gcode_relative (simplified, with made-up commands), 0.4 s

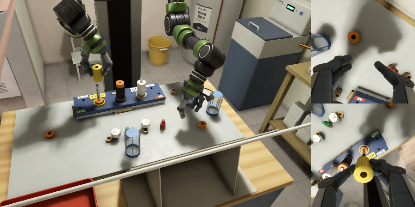R 441 -160 193, 1 0 -100, -41 -91 -1, 28, tips 0 -23 145, 12 22 146, -12 21 147. L 605 169 74, -1 0 -100, 45 -89 -1, 52, tips 0 35 146, 12 -34 146, -12 -34 146. Base. Camera 1239 -172 722, -72 23 -66, 26 96 5

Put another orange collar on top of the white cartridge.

T1 G91 G1 X-2.2 Y-0.3 Z-0.8 A-0.3 B0.3 C0.4 S12.9
T2 G91 G1 X23.2 Y36.7 Z-16.3 A-0.1 B0.0 C4.6 S52.7
